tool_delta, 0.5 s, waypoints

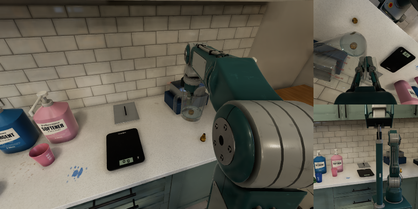R 140 333 480, 3 100 5, -60 6 -80, 3. Base. Camera 1499, 0 59 81, 100 0 0

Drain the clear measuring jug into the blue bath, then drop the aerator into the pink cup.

R501499499501500500497 B521386512
